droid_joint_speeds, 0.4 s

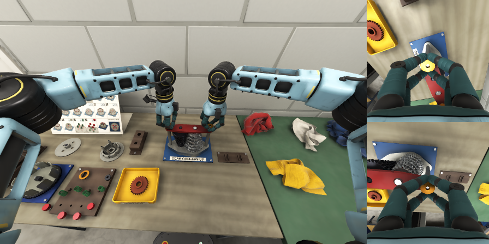R joints 112 35 -108 95 -73 84 -34, 492 -133 180, 0 0 -100, 0 -100 0, 0, tips 19 -5 130, 19 7 131, -19 5 130, -19 -6 130. L joints 108 19 -104 82 -72 85 39, 507 48 181, 0 0 -100, 93 -37 0, 0, tips 19 6 129, 19 -8 130, -19 -7 129, -19 7 130. Torso joints 718. Base. Head -2 45. Camera 137 -4 561, 71 -3 -70, -4 -100 0

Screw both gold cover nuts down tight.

[0.14, -0.04, -0.19, 0.00, 0.12, -0.11, 2.01, 1.00, 0.000, 0.000, 0.000, 0.000, 0.000, 0.000, 0.000, 0.000, 0.000, 0.000, 0.000, 0.000, -0.09, 0.01, 0.11, -0.01, -0.10, 0.07, -2.05, 1.00, 0.000, 0.000, 0.000, 0.000, 0.000, 0.000, 0.000, 0.000, 0.000, 0.000, 0.000, 0.000, 0.001, 0.000, 0.000, 0.000, 0.00, 0.00]
